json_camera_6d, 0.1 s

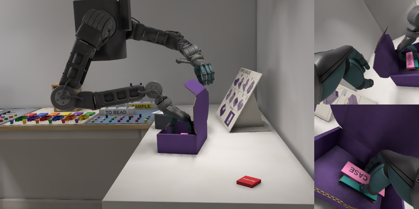R 99 132 1446, 5 98 18, 96 1 -29, 31, tips 16 24 124, 21 70 125, 4 71 125, -13 71 122. L 216 -96 1639, 15 96 -24, -24 27 93, 29, tips 15 -25 125, 21 -69 125, 4 -68 125, -13 -69 121. Base. Camera 422, -5 -98 -17
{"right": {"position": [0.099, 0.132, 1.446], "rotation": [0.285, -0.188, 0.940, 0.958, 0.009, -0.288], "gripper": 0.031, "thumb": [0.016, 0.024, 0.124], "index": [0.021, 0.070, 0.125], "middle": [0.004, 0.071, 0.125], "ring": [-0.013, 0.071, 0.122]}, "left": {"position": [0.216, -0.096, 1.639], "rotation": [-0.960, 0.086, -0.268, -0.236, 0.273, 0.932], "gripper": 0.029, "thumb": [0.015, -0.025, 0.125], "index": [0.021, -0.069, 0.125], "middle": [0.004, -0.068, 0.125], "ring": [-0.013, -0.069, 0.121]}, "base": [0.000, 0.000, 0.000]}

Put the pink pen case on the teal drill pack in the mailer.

{"right": {"position": [0.100, 0.132, 1.446], "rotation": [0.284, -0.189, 0.940, 0.957, 0.006, -0.289], "gripper": 0.016, "thumb": [0.016, 0.037, 0.121], "index": [0.020, 0.063, 0.124], "middle": [0.004, 0.067, 0.124], "ring": [-0.012, 0.069, 0.121]}, "left": {"position": [0.216, -0.096, 1.639], "rotation": [-0.960, 0.086, -0.268, -0.236, 0.273, 0.932], "gripper": 0.029, "thumb": [0.015, -0.025, 0.125], "index": [0.021, -0.069, 0.125], "middle": [0.003, -0.068, 0.125], "ring": [-0.013, -0.069, 0.121]}, "base": [0.000, 0.000, 0.000]}
